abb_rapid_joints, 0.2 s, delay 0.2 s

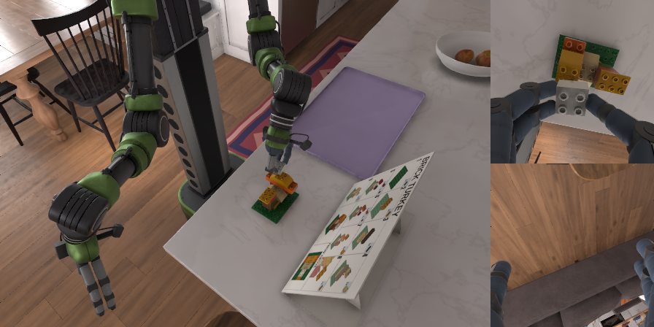R joints 55 29 88 -32 -115 -54, 387 -744 183, 27 -40 -88, 95 -6 32, 126, tips 0 -75 146, 12 74 147, -12 74 147. L joints -41 31 82 24 -81 144, 510 -217 161, -1 1 -100, 16 -99 -1, 26, tips 0 21 144, 12 -22 146, -12 -22 146. Torso joints 764. Base. Camera 827 -681 872, -43 45 -78, 78 63 -7
T_ROB_R: MoveAbsJ [54.6,28.9,88.4,-31.7,-114.6,-53.7], vmax, fine, tool0;
T_ROB_R: g_MoveTo 126.1;
T_ROB_R: Set_thumb [0.0,-74.9,145.6];
T_ROB_R: Set_index [11.5,73.7,146.7];
T_ROB_R: Set_middle [-11.5,73.7,146.7];
T_ROB_L: MoveAbsJ [-41.5,31.0,81.7,24.0,-81.0,143.9], vmax, fine, tool0;
T_ROB_L: g_MoveTo 25.6;
T_ROB_L: Set_thumb [0.0,20.8,144.2];
T_ROB_L: Set_index [11.5,-21.9,146.0];
T_ROB_L: Set_middle [-11.5,-21.9,146.2];
Set_torso [763.8];
Set_base [0.0,0.0,0.0];

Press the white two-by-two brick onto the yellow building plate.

T_ROB_R: MoveAbsJ [54.6,28.7,88.8,-31.7,-114.8,-53.8], vmax, fine, tool0;
T_ROB_R: Set_index [11.5,73.6,146.8];
T_ROB_R: Set_middle [-11.5,73.6,146.8];
T_ROB_L: MoveAbsJ [-44.0,37.9,65.6,28.0,-74.3,134.4], vmax, fine, tool0;
T_ROB_L: g_MoveTo 10.6;
T_ROB_L: Set_thumb [0.0,1.4,136.9];
T_ROB_L: Set_index [11.5,-3.9,140.0];
T_ROB_L: Set_middle [-11.5,-3.3,140.2];
Set_base [-0.1,0.1,0.0];
